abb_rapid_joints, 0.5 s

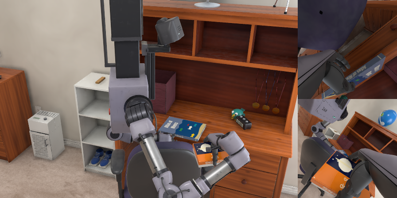R joints 19 44 108 -75 100 121, 358 -233 1072, -2 29 -96, -7 95 30, 96, tips 16 -15 122, 26 109 123, 5 106 125, -16 107 122, -39 97 105. L joints -27 -6 109 107 60 86, 289 366 754, 45 86 23, -10 -20 97, 42, tips 15 -19 124, 23 -75 125, 5 -75 125, -13 -76 122, -34 -76 109. Torso joints 441. Base. Camera -2 -1398 1930, 6 89 -44, 100 -7 -1
T_ROB_R: MoveAbsJ [19.0,44.4,108.0,-75.1,100.3,121.0], vmax, fine, tool0;
T_ROB_R: g_MoveTo 96.0;
T_ROB_R: Set_thumb [15.5,-15.4,121.7];
T_ROB_R: Set_index [26.3,109.2,122.9];
T_ROB_R: Set_middle [5.0,106.0,125.5];
T_ROB_R: Set_ring [-16.1,106.6,121.9];
T_ROB_R: Set_little [-38.7,97.3,105.2];
T_ROB_L: MoveAbsJ [-27.0,-6.0,108.7,107.3,59.9,85.9], vmax, fine, tool0;
T_ROB_L: g_MoveTo 41.6;
T_ROB_L: Set_thumb [14.9,-18.6,124.2];
T_ROB_L: Set_index [23.0,-75.2,125.4];
T_ROB_L: Set_middle [5.0,-75.1,125.3];
T_ROB_L: Set_ring [-13.4,-76.1,121.8];
T_ROB_L: Set_little [-34.2,-76.3,109.3];
Set_torso [440.7];
Set_base [0.0,0.0,0.0];

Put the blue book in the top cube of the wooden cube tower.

T_ROB_R: MoveAbsJ [19.0,44.5,108.0,-75.0,100.3,121.0], vmax, fine, tool0;
T_ROB_R: g_MoveTo 92.8;
T_ROB_R: Set_thumb [12.2,6.0,123.8];
T_ROB_R: Set_index [24.3,79.3,128.9];
T_ROB_R: Set_middle [6.0,81.9,125.5];
T_ROB_R: Set_ring [-13.1,94.5,124.8];
T_ROB_R: Set_little [-40.8,96.6,106.3];
T_ROB_L: MoveAbsJ [-24.7,-0.4,107.5,112.8,61.9,85.4], vmax, fine, tool0;
T_ROB_L: g_MoveTo 32.7;
T_ROB_L: Set_thumb [15.1,-26.0,124.0];
T_ROB_L: Set_index [22.9,-70.5,125.2];
T_ROB_L: Set_middle [5.0,-72.4,125.3];
T_ROB_L: Set_ring [-13.4,-73.0,121.8];
T_ROB_L: Set_little [-33.2,-73.3,109.3];
Set_base [0.1,0.1,0.0];
